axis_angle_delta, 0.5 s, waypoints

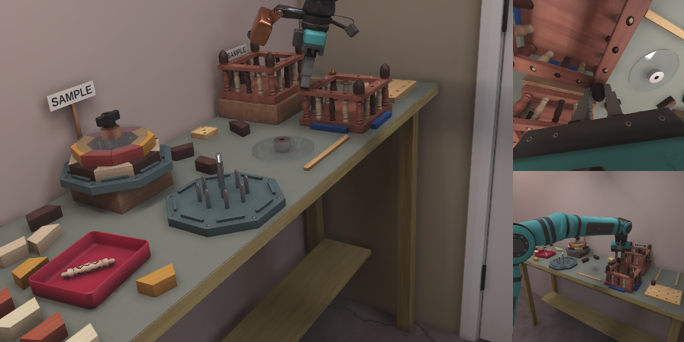R 825 72 970, 15 19 -97, -77 64 0, 22. Camera -127 950 1324, 73 -55 -41, -63 -77 -9

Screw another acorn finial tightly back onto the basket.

position: 0.1 0.1 0.0; rotation: -0.01 0.00 -1.00 61.2; gripper: 0.0
